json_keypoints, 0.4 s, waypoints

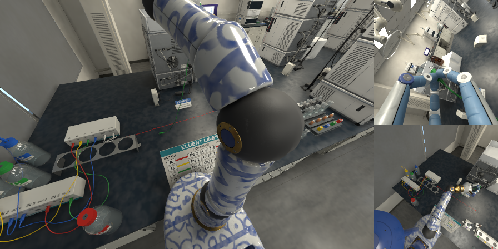R 574 -127 736, 72 -68 -14, -11 8 -99, 1, tips 0 -4 139, 11 2 143, -10 2 143. Base. Camera 17 122 796, 62 -23 -75, -35 -94 0
{"arm": {"points": [487.7, -45.2, 752.0, 574.9, -128.1, 745.9, 572.6, -126.4, 725.4], "thumb": [0.0, -4.0, 138.9], "index": [10.6, 2.3, 143.0], "middle": [-9.9, 2.4, 142.7]}, "base": [0.0, 0.0, 0.000]}

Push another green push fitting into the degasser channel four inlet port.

{"arm": {"points": [484.3, -43.8, 753.4, 572.6, -127.4, 756.7, 568.3, -124.2, 717.9], "thumb": [0.0, 9.6, 129.6], "index": [-18.4, -10.8, 117.8], "middle": [19.0, -10.9, 117.6]}, "base": [-60.2, 21.8, -0.002]}
